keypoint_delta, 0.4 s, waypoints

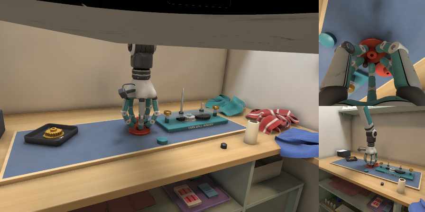R -53 244 645, 0 100 0, -16 0 99, 40, tips 0 -27 147, 27 -9 147, 17 23 147, -16 23 147, -26 -9 147. Camera 289, 1 27 96, 100 -5 0

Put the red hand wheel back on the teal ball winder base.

R500511499494500537506500466t500513500i485505500m489485500r508489500l513504500
